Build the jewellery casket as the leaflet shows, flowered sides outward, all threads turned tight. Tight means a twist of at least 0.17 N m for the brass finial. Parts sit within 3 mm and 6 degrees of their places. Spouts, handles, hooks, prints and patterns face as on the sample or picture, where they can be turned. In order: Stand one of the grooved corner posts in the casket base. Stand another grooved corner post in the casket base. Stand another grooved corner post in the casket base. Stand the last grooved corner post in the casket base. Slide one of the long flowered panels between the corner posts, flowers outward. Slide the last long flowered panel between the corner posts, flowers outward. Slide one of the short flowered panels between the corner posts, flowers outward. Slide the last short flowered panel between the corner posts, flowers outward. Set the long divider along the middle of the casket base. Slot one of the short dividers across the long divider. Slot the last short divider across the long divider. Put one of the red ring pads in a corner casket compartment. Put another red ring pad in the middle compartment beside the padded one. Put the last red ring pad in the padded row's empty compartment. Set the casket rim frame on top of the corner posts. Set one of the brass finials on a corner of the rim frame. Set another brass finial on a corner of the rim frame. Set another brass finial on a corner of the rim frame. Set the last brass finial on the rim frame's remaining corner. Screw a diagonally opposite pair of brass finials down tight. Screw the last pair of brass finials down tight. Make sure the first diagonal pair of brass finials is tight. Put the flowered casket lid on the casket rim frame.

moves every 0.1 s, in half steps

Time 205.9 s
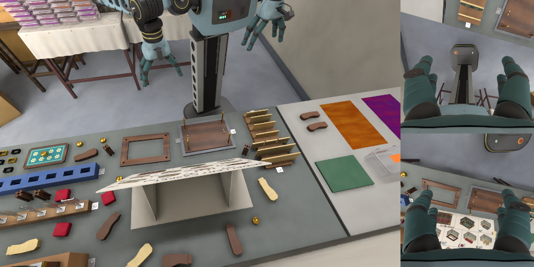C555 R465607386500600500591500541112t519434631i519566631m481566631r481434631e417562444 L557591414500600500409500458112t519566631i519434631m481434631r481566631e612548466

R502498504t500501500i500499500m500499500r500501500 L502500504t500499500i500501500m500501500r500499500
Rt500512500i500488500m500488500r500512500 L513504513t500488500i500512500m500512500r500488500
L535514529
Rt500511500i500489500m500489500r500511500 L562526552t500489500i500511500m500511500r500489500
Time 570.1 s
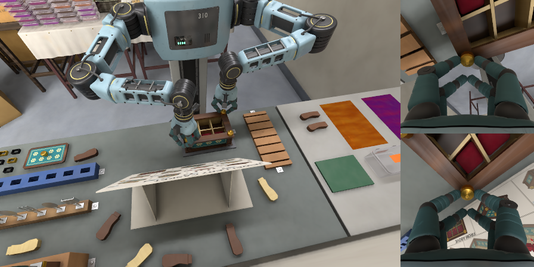C555 R486648342494600492581500441020t518482631i519518631m481508627r481492627e414596365 L526648385503600510404500527020t519518630i519482631m481493627r481508627e596580404

R486500516500644500500 L518498491500644500500
R489500519500646500500e507514501 L514500488500644500500e496490496
R493500521500646500500e505514502 L511500486500644500500e496488497
R497500521498644501500e505514502 L507500483499644498500e496488497
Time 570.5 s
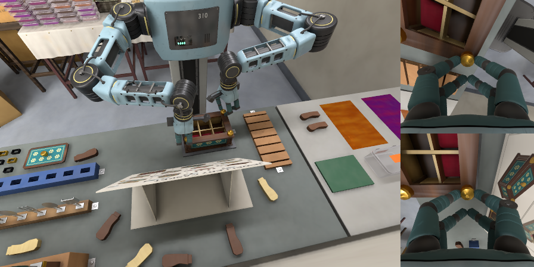C555 R484648345490600500508500400020t518482631i519518631m481508627r481492627e415598365 L529648383509600504457500590020t519518630i519482631m481493627r481508627e595579404

R502500521498644501500e506518504 L504498482499644498500e497490499
R506500521500644500500e504520504 L499498480499644498500e500492500
R510500520500644500500 L495500482500644500500e501492502
R513500516500644500500 L491500482500644500500
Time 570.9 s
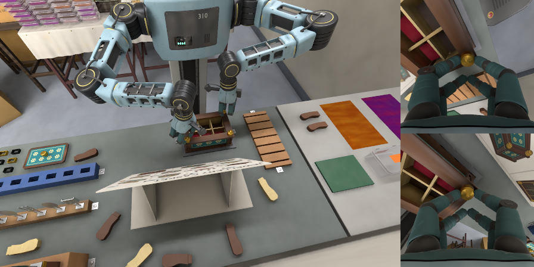C555 R485648349493600507431500428020t518482631i519518631m481508627r481492627e416602366 L529648379509600496540500592020t519518630i519482631m481493627r481508627e595577404

R516500514500644500500 L488500486500644500500
R514500511500620500500 L487498488500618500500
R510500506500574500500 L491498496500572500500
R504500503
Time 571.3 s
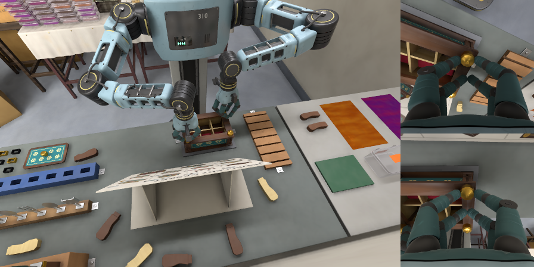C555 R488648350498600510402500482020t518482631i519518631m481508627r481492627e416605367 L527648377505600492586500551020t519518630i519482631m481493627r481508627e595577404

hold
hold
hold
R499500503500498500500t500506498i499492497 L501500502500498500500t500496499i501509497
R496498502500486500500t500502499i500497499 L501498502500488500500t500499500i500503499
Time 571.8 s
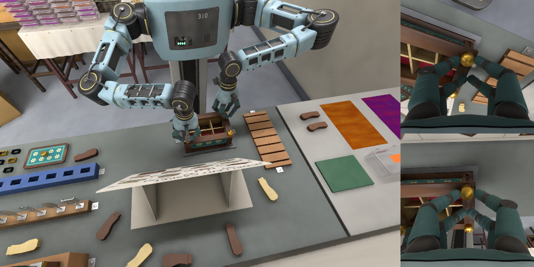C555 R488648350498600510401500483020t518482631i519519631m481508627r481492627e416605367 L527648377505600491586500551020t519519630i519482631m481493627r481508627e595577404

R491498500500448500500t500499500i500501500m500501500r500499500 L505498506500448500500t500501500i500499500m500499500r500501500
R485498496500406500500t500497500i500503500m500503500r500497500 L508498512500406500500t500503500i500497500m500497500r500503500
R483498493500376500500t500495500i500505500m500506501r500494501e496476493 L511498517500376500500t500504500i500496500m500495501r500505501
R483500488500364500500 L510500520500364500500
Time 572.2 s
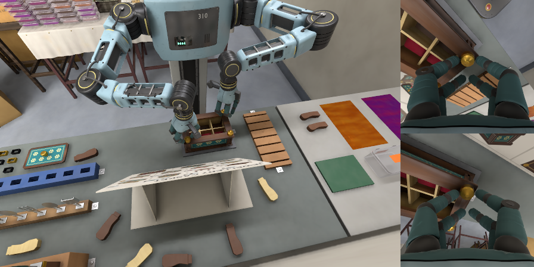C555 R485648349494600507424500435028t518478631i519522631m481511628r481489628e416604367 L529648378508600495548500588027t519522631i519479631m481490628r481511628e595577404

R488500486500360500500t500498500i500501500m500507501r500493501 L506500521500360500500t500501500m500492502r500507502e496502497
R492500484500358500500i500501500m500508502r500492502 L502500521500358500500m500490502r500509502
R495498482498358501500m500508502r500492502 L497498521500358500500i500499500m500491502r500509502
R497498481500358500500m500507502r500494502 L493500521500358500500t500500501m500493502r500507502
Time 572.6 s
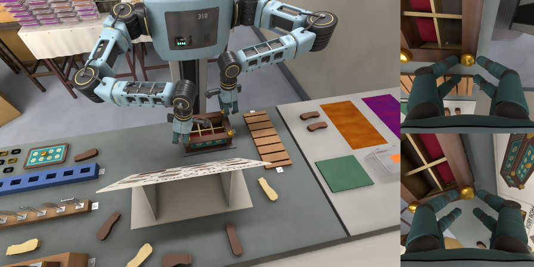C555 R484648346490600500498500400030t518477631i519524631m481519630r481480630e416600366 L529648382509600503467500594029t519523631i519477631m481480630r481520630e595578404

R502498481500360500500r500496501e497476495 L490500521500360500500
R507498483500360500500m500503501r500497501 L487500518500360500500t500501500m500497501
R511498486498360501500 L483500515500360500500e504504503
R514498488498358501500 L480498510500358500500r500501500e500502500
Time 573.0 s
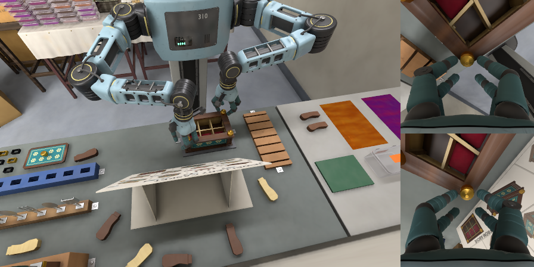C555 R485648342493599493572500431030t518477631i519524631m481523631r481477631e415596365 L527648385504600509408500539031t519524631i519477631m481477631r481523631e595580404

R516498492500358500500 L479498506500358500500e504504503
R518498495500358500500 L479498502500358500500e504506503
R520500499500360500500 L481500498500360500500e507506505
R521498503500360500500 L481498494501360502500e504500504
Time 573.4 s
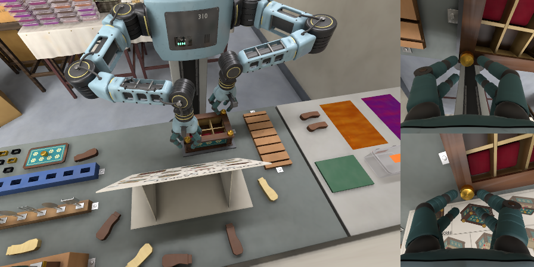C555 R489648341501600490600500507030t518477631i519524631m481523631r481477631e414594365 L523648385496600509409500458031t519524631i519477631m481477631r481523631e596580405

R520500508498360501500 L484500490501360502500e504502504
R519498511498358501500 L487500487500360500500
R514500515500358500500 L489500483500358500500
R511498517500358500500 L492498484500358500500
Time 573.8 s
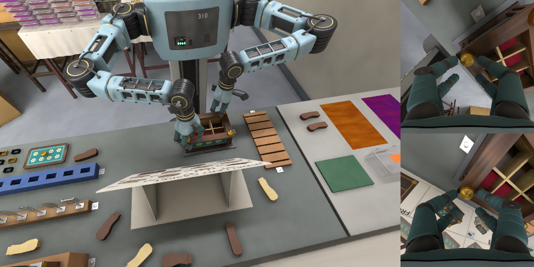C555 R492648343508600494561500579030t518477631i519524631m481523631r481477631e413593365 L521648382491600503470500404031t519524631i519477631m481477631r481523631e597581405

R508500521500360500500 L497500481498358501500
R505498522500360500500 L502500481500360500500
R500498522500360500500e504494498 L507500483500360500500e500498500
R497498521500364500500t500505500i500496500m500496500r500504500e505494497 L508498485500364500500t500496500i500505500m500505500r500495500e499496498
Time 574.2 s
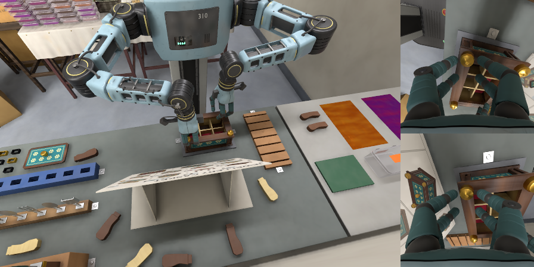C555 R493648346509600502483500599030t518477631i519524631m481523631r481477631e413593365 L521648378492600495551500414031t519524631i519477631m481477631r481523631e597582406

R496500515499392498500e505494497 L508498489498392501500
R496500511499426498500i500496500m500496500r500504500e504496498 L506500495498426501500t500496500m500505500
R496500506t501500500i500499500m500499500r500501500 Lt500499500
R499500503500496500500t500503499i500496499m500496499r500504499 L501500502500496500500t500496499i500507498m500506498r500494498
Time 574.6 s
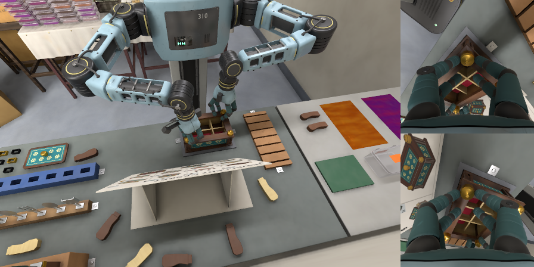C555 R492648348509599505445500583023t519481631i519520631m481519631r481481631e413592365 L522648377494599491581500442023t519520631i519481631m481482631r481518631e597581406

R502500495500548500500t500506498i500491497m500491497r500509497 L495500507500548500500t500493498i500511496m500510496r500490496
R504500489500596500500t500507498i500490497m500490497r500510497 L491500513500596500500i500511496
R503500483500628500500t500508498i500489497m500491497r500508497 L489500519500628500500t500493498i500512496m500508497r500492498
R500498482500640500500 L492500520500640500500m500504499r500496499
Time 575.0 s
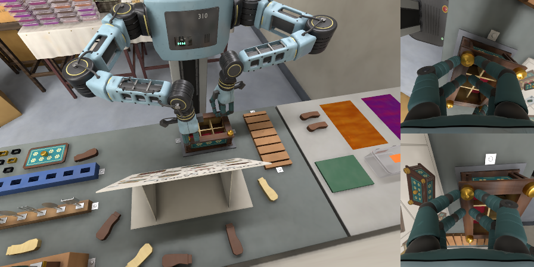C555 R493648346510599500495500600020t518482631i519519630m481509628r481490628e413593365 L521648379491599496540500408020t519518630i519482631m481492627r481509627e597582406

R495498482500644500500r500503499e502500499 L496500522500644500500e497494495
R492500484500644500500m500499500 L500500522499644498500
R488500486500644500500 L505500522499644498500
R485500488500644500500 L508500521500644500500
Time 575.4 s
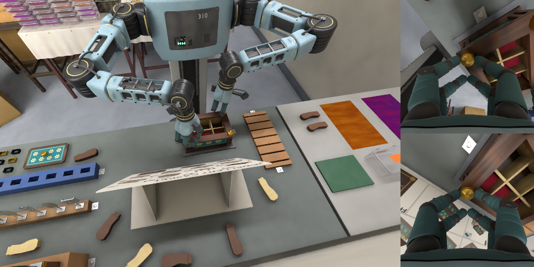C555 R491648342507600493572500569020t518482631i519519631m481508627r481492627e413593365 L521648383491600504457500410020t519518630i519482631m481493627r481508627e597581405

R482500491500646500500 L513498518500646500500
R481500494499646498500e504508500 L516500514500646500500
R479500499499646498500e504506500 L519500511500646500500
R479500504500644500500e506506499 L519500506500644500500
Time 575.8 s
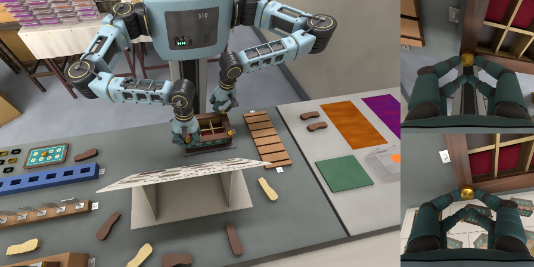C555 R488648341499599490600500491020t518482631i519519631m481508628r481492627e414594365 L524648385497600509404500473020t519518630i519482631m481493627r481508627e596581405

R479500508500644500500e511510499 L519500502500644500500
R481500512500644500500e507514501 L519500497500644500500
R486500516500644500500e507514501 L519500493499646498500
R487500518500646500500 L517498489499646498500
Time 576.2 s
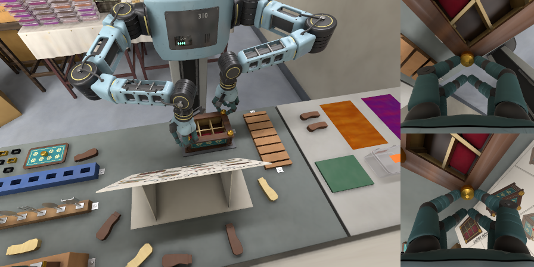C555 R485648343492600494559500419020t518482631i519519631m481508628r481492627e415596365 L527648384505600508417500555020t519518630i519482631m481493627r481508627e595580404

R492500520500646500500 L513498487500646500500e496488497
R496500522500646500500 L510500484500644500500e496488497
R500500522500644500500 L506500481500644500500e494488496
R505500522500644500500 L502500481499644498500
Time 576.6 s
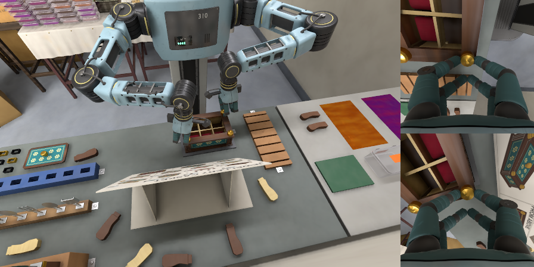C555 R484648347490600502477500403020t518482631i519518631m481508628r481492627e416599366 L529648381510600501487500599020t519518630i519482631m481493627r481508627e595578404

R508500521500644500500 L497500481499646498500
R512500519500644500500 L493500481500646500500
R516500514500644500500 L487500484500644500500
R517500512500638500500e500516504 L487498487500636500500
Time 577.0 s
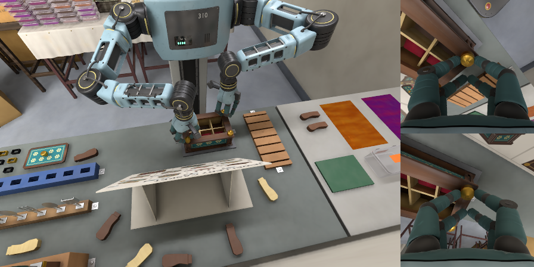C555 R486648350496600509412500453020t518482631i519519631m481508628r481492627e416604367 L528648378507600493566500575020t519518630i519482631m481493627r481508627e595577404

R513500507500598500500e501510502 L489498492500596500500
R506500504500552500500 L494498496500552500500
Ri499489497
R499500503i499489497
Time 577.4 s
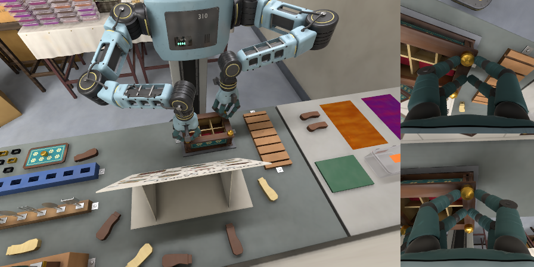C555 R488648350499600510401500484020t518483631i519519631m481508628r481492627e416605367 L527648377505600492587500550020t519518630i519482631m481493627r481508627e595577404

Ri499489497
Ri499489496
R498500501500498500500t500504499i499494498 L499500503500498500500t500497499i500506498
R498498501500496500500t500501500i500501500 L499500503500494500500t499500500i500499500
R494498501500470500500t500498500i500502500m500502500r500498500 L503498505500470500500t500502500i500498500m500498500r500502500e494494496
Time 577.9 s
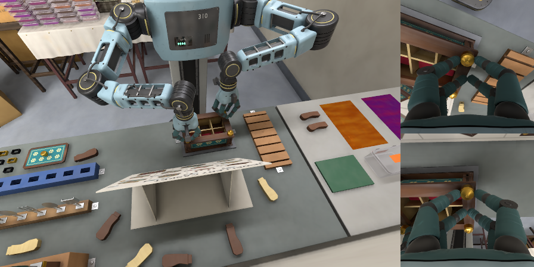C555 R488648350498600510402500482022t518482631i519520631m481508628r481492627e416605367 L527648377505600492586500552022t519519631i519481631m481493627r481508627e595577404

R488498499500426500500t500496500i500504500m500505500r500495500 L507498510500428500500t500504500i500496500m500495500r500505500
R484500495498388501500t500495500i500505500m500510502r500491502 L509498513500390500500t500504500i500496500
R484500490498366501500t500495500i500503500m500511503r500489503 L509500518500370500500t500502500i500498500m500492501r500507501
R487498487500360500500t500498500i500501500m500510503r500490503 L508500521499362498500i500499500m500491502r500508502
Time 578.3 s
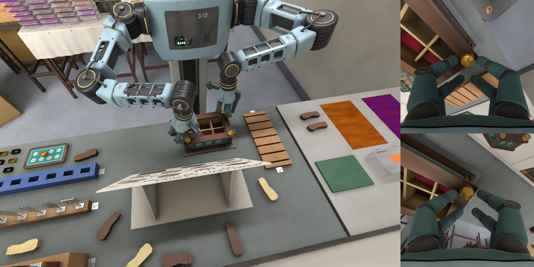C555 R485648349493600506432500427031t518476631i519524631m481517630r481483629e416603367 L529648379509600496539500592029t519523631i519477631m481486628r481514628e595577404

R490498485500358500500m500507502r500493502 L505500522499362498500i500499500m500491503r500509503
R492498484500358500500r500495501 L500500522500362500500t500501500m500493502e503506501
R495498482500358500500r500497501e496476493 L496498522500362500500m500495502r500505502e502504499
R500498482498358501500m500502500e497476495 L492498520500360500500r500503501e500504504
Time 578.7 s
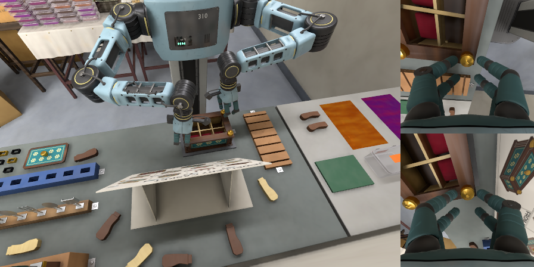C555 R484648345490600499509500400031t518476631i519524631m481522631r481477631e415600366 L529648383509600504460500591031t519524631i519477631m481478631r481522631e595578404

R506498481498360501500e497476495 L488498517500360500500m500498501e503506501
R510498484498360501500e498482496 L486500516500360500500
R513500487501358502500e496484497 L484500513500362500500m500499500r500501500
R515498490500358500500e495484498 L480500510500362500500
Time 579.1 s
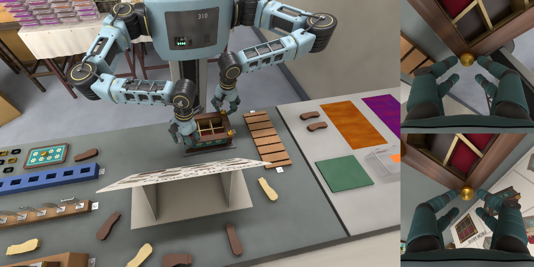C555 R486648342494599492580500440031t518476631i519524631m481524631r481477631e415596365 L526648385503600509405500532031t519524631i519477631m481477631r481523631e595579404

R517500494500358500500 L479500504500362500500
R519498497500358500500 L480500501500362500500
R521498501498358501500 L480498496500360500500
R521498505498358501500 L483498493500360500500
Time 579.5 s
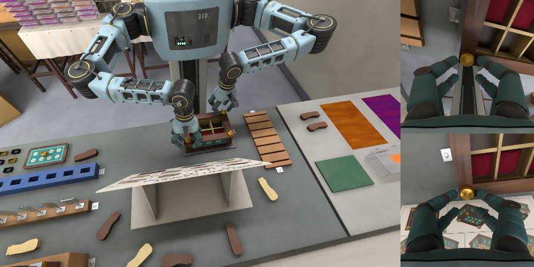C555 R489648341502599490598500519031t518476631i519524631m481524631r481477631e414594365 L523648385495600509412500453031t519524631i519477631m481477631r481523631e596581405

R518500509500358500500 L483498488500360500500e504500503
R515500512500360500500 L487500487500362500500e506498504
R513500516500360500500 L490500485500362500500e504500503
R510498520498358501500 L494500483500362500500e506502504
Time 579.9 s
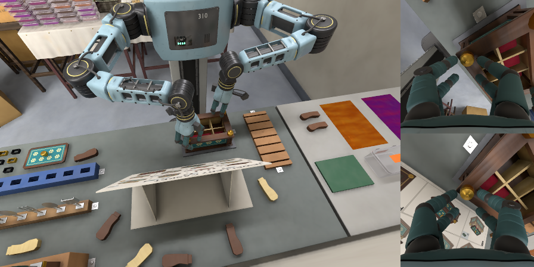C555 R492648343509600495552500586031t518476631i519524631m481524631r481477631e413593365 L521648382491600503475500403031t519524631i519477631m481477631r481523631e597581405

R506498521498358501500 L498500483498362501500e504502503
R503498523500358500500 L503498483498360501500e500502500
R498498523500358500500 L507498483500360500500
R496500520500376500500t500505500i500495500m500495500r500505500 L508500485500378500500t500496500i500505500m500505500r500496500
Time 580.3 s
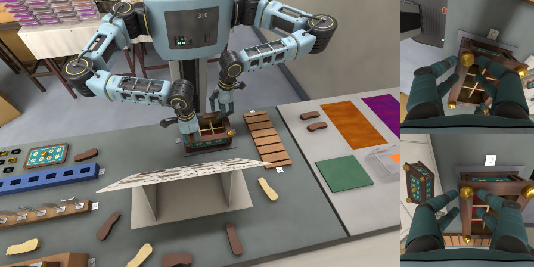C555 R492648347509600503471500596031t518476631i519524631m481524631r481477631e413592365 L521648378492600494554500416031t519524631i519477631m481477631r481523631e597581406

R496502513500408500500 L506500490500410500500
R497500508500446500500t500505500i500495500r500505500 L504500496498446501500t500496500m500505500r500496500
R498500505500478500500t500502499i500497499m500497499r500503499 L502500499500478500500t500500501i500501500m500501500r500499500
R500498500500522500500t500505498i500492498m500493498r500507498 L498500505500522500500t500497499i500506498m500505498r500495498
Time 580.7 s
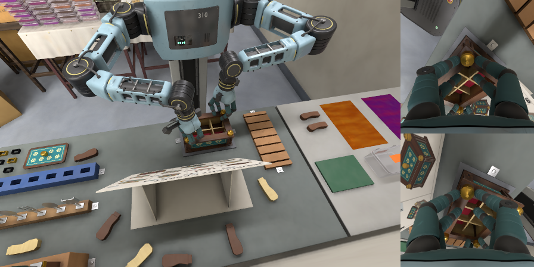C555 R492648348508600505443500582022t518481631i519519631m481518630r481482631e414592365 L522648377494599492577500436024t519520631i519480631m481481631r481519631e597582406

R503500492500574500500t500507497i500488496m500489496r500511496e502502499 L492500511500572500500t500494498i500511497m500510497r500490497e500494500
R504498485500616500500m500491497r500509497 L490500516500612500500m500510497r500490497e501494502
R502498481500636500500t501508498m500494498r500506498 L492498520500634500500t500493498i500512496m500508497r500492497e501494502
R497498481499642498500 L496498522500642500500e497496499
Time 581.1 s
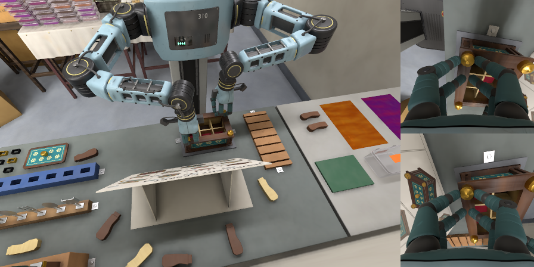C555 R493648345510600500504500600020t518482630i519518631m481509627r481492628e413592365 L520648380490599497524500403020t519519630i519482631m481491628r481510627e597581406

R493498481499644498500 L500500522500642500500r500497499e500498500
R489498483500646500500t500507498 L504500521500642500500m500501500r500499500e496498497
R486500485500646500500 L508498521500642500500e499498498
R483500488500646500500 L512498519500644500500e493498495
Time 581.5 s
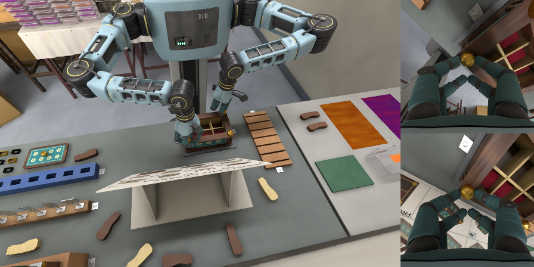C555 R491649342506600492578500562020t518482631i519518631m481508627r481492627e413593365 L521648383492599506443500418020t519518630i519482631m481492627r481508627e597581405

R481500494500646500500 L514498515500644500500e493498495
R479498497500646500500 L517500512500642500500e496498496
R479498502500644500500 L518500509498642501500e496498497
R479498508500644500500 L520498504498642501500e496496497
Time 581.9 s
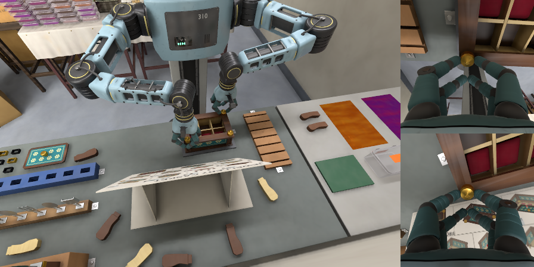C555 R487648341498600490598500481020t518482631i519518631m481508627r481492627e414595365 L524649385498600510401500487020t519518630i519482631m481493627r481508627e596580405

R481500512500644500500 L520498499500644500500e496494496
R483500515500646500500 L518498495499644498500e492490493
R487498518499646498500 L516500492499642498500
R490498521499646498500 L514498488499642498500
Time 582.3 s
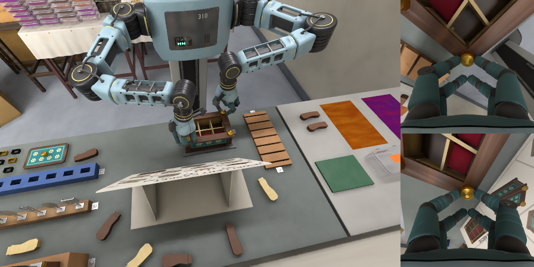C555 R484649343491600495550500413020t518482631i519518631m481508627r481492627e415597365 L528649384507600507425500566020t519518630i519482631m481493627r481508627e595579404

R493498521500646500500 L511498486500642500500
R498500523500646500500e505514502 L507498483500644500500
R503498523500646500500 L504498480500644500500
R506498521500644500500 L499498480500644500500e500488500
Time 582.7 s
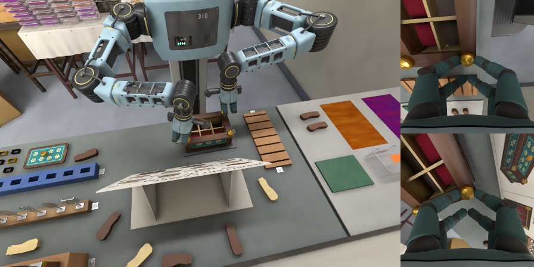C555 R484649347490600503467500406020t518482631i519518631m481508627r481492627e415600366 L529648381510600500499500600020t519518630i519482631m481493627r481508627e595578404

R512498519500644500500 L495498482500642500500e501488502
R515500517500644500500 L491500482500642500500e497490499
R518500513499646498500 L487498487500642500500e504492503
R514498511499620498500 L487498488498618501500
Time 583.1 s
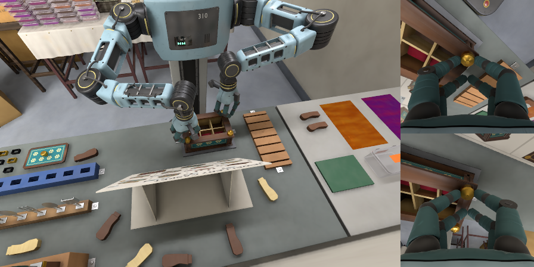C555 R487649350496600509407500462020t518482631i519518631m481508627r481492627e416603367 L528648377507600493574500568020t519518630i519482631m481493627r481508627e595576404

R510500506500574500500 L491498496498572501500
L497498499500532500500
R501500502500510500500
hold
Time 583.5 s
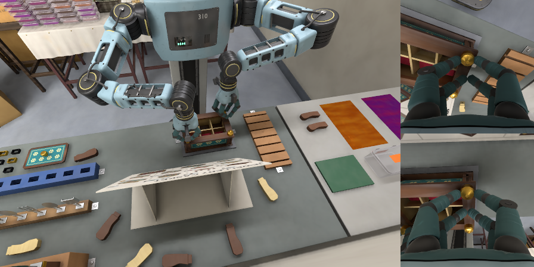C555 R488648350498600510401500484019t518483631i519518631m481508627r481492627e416605367 L527648377505600491587500550019t519518630i519483631m481493627r481508627e595576404

L499500503
Rt500505498i500491497 Lt500496499i500509497
R498500501500496500500t500502499i500497499 L501500502499496498500t500499500i500503499
R498498501500494500500t500499500i500501500m500501500r500499500 L501500502500494500500t500501500i500499500m500499500r500501500
Rt500497500i500503500m500503500r500497500 Lt500503500i500497500m500497500r500503500
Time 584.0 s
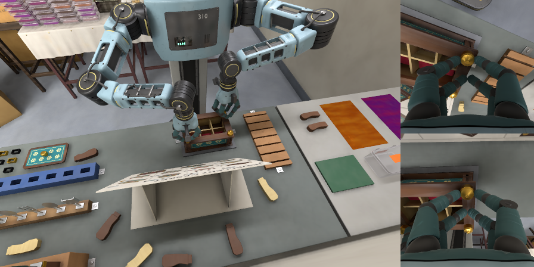C555 R487648350498600510402500482021t518482630i519519631m481508627r481492627e416605367 L527648377505600492586500551021t519519631i519482631m481492627r481508627e595576404

R499498503t500495500i500505500m500506500r500494500 Lt500504500i500496500m500495501r500505501
hold
Rt500498500i500502500m500507502r500492502 Lt500501500m500492501r500507501
Rt501499500m500508502r500492502 Li500498500m500491502r500508502
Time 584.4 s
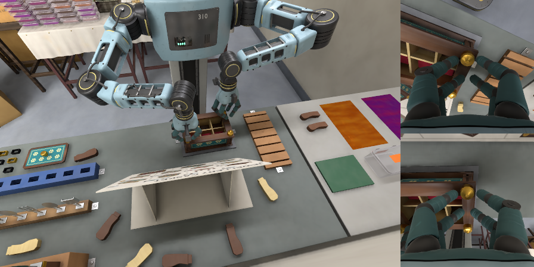C555 R487648350498600510402500481030t518477631i519523631m481514628r481486628e416605367 L527648377505600492585500552028t519523631i519478631m481487628r481513628e595576404

R498500501500492500500m500508503r500492503 L499498503497494499500t500501500m500491502r500508502
R493500499500456500500m500506502r500494502 L503498505497468499500m500493502r500507502
R487500497500414500500r500496501 L506498508500438500500
R486498494500384500500m500502501r500497501 L508500512500418500500m500497501r500503501
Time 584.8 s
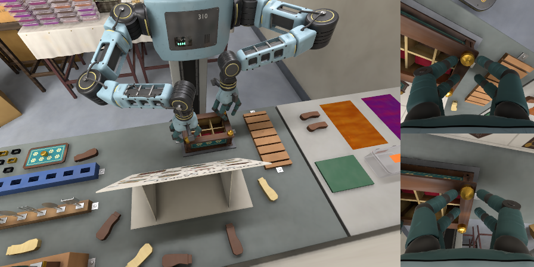C555 R486649350496600509408500461030t519477631i519523631m481522630r481479630e416604367 L528648377507599492576500565031t519523631i519477631m481478630r481522630e595576404

R487498491500380500500t500504501i500496501m500497501r500504501e501476493 L508500512500414500500t500496500i500504500m500503501r500497501
R489498492498412501500i500496500r500504500e500482496 L504500509500438500500
R494500496t500504500i500495500m500495500r500505500 Li500504500m500505500
R498500501500484500500i500498499m500498499r500502499 Lt500496500i500504500m500504500r500496500
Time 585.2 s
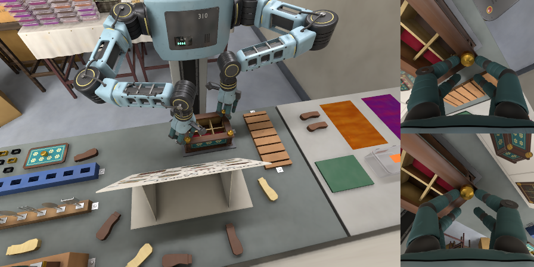C555 R484648348492600505442500418023t519480631i519520631m481519631r481481631e416601366 L529648379509599495545500589024t519520631i519480631m481481631r481519631e595577404

Rt500505498i500493498m500494498r500507498 L499500503t499500500i500501500m500502499r500498499
R501502502t500508497i500488496m500490496r500511496 L499502503t500497499i500506498m500506498r500494498
R499504503t500508497i500486495m500488496r500512496 L499504503t500494498i500511496m500510496r500490496
R499506503 L501506502t500492497i500512496m500511496r500489496
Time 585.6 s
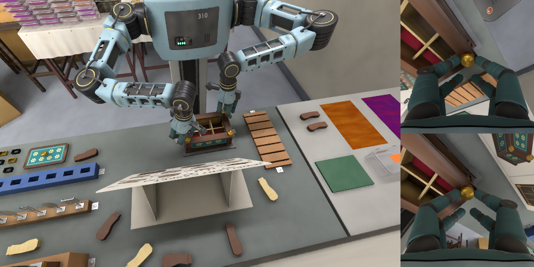C555 R485649348492600506444500417020t519482630i519518631m481510628r481491628e416602366 L529649379509599495545500589021t519519630i519482630m481487629r481514629e595577404

R499506503500502500500 L501506502t500492498i500512496m500509497r500491497
Ri500487496 L501506502i500512496
Rm500499500
hold
hold
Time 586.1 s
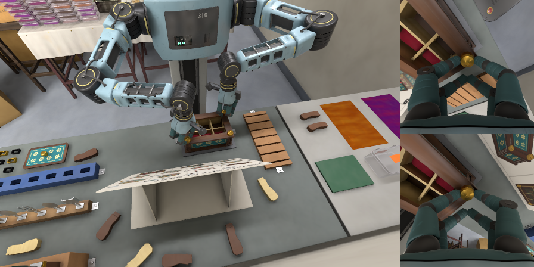C555 R484649348492600505443500418019t519482630i519518630m481507627r481494627e416602366 L529649379509600495545500589019t519518630i519482630m481494627r481506627e595577404

Rt500515495i500477490m500488494r500511494 Lt500485495i500523490m500512494r500488494
R499506503t500524489i500464479m500476484r500524485 L500506500500502500500t500476488i500536479m500524484r500476484
Rt500527486i500459474m500472480r500528480 Lt500473485i500540474m500528479r500472479
Rt500528486i500458473m500472480r500528480 Lt500472485i500541473m500528478r500472479
Lm500528479
R498506501501502502500 Lt499473486
R501506502501504502500 L500506500499504498500
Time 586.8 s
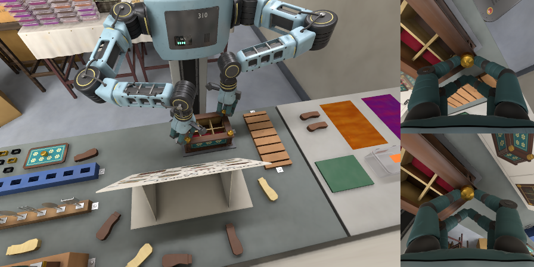C555 R485649348492600505443500418018t519483630i519517630m481505627r481496626e416602366 L529649379508600495545501589018t519517629i519483630m481495626r481505626e595578404

R501506502503508501500 L500506500499508498500
R502506504503516501500 L499506498499518498500
R502506504503528501500 L500506496500528500500
R503506505503540501500 L497506495500540500500
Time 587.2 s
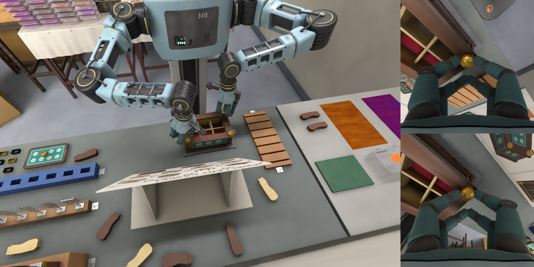C555 R485649349493600506436500423017t518484630i519517630m481505627r481496626e416602366 L529649378508600494552501585018t519517629i519483630m481495626r481505626e595577404

R504506507502550499500 L496506496499550498500
R504506507502556499500 L493506495499556498500
R504506507502554499500 L492506497501556497500
R503506505503540501500 L491506500502540499500
